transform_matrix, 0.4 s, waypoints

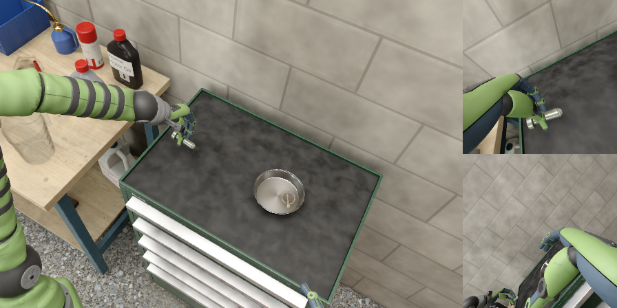R 579 0 256, -15 98 -11, 99 16 6, 118, tips 15 -28 141, 23 110 144, 6 110 144. L 504 553 85, 7 -7 -99, -69 -73 0, 15, tips 14 -24 147, 24 -53 144, 6 -54 145. Camera 400 -144 1031, 20 53 -82, 96 -26 7
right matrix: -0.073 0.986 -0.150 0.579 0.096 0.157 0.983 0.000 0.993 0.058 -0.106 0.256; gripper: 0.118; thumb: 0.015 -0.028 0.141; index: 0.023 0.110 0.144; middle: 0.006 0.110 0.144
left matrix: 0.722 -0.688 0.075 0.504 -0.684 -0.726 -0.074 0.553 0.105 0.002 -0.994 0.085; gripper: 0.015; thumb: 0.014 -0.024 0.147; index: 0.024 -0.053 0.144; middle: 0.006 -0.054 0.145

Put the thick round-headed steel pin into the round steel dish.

right matrix: -0.074 0.986 -0.150 0.578 0.095 0.157 0.983 0.000 0.993 0.059 -0.105 0.256
left matrix: 0.722 -0.688 0.075 0.543 -0.684 -0.726 -0.074 0.516 0.105 0.002 -0.994 0.085; gripper: 0.000; thumb: 0.018 -0.050 0.146; index: 0.020 -0.038 0.136; middle: 0.006 -0.041 0.139
